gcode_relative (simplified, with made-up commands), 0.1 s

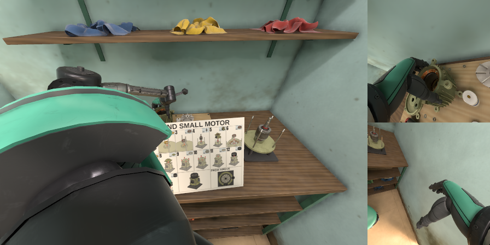R 260 -373 481, 0 0 -100, 99 14 0, 96, tips 15 -12 123, 21 106 124, 4 106 125, -13 107 122, -28 104 102. L 309 704 118, -1 15 -99, 3 -99 -15, 96, tips 20 9 124, 23 -106 124, 2 -106 125, -13 -103 123, -28 -97 106. Base. Head 57 39. Camera 52 75 580, 42 65 -64, 84 -55 -1

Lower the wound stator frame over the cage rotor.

T2 G91 G1 X-0.7 Y-1.2 Z-0.3 A-0.4 B-0.4 C-3.7 S84.1
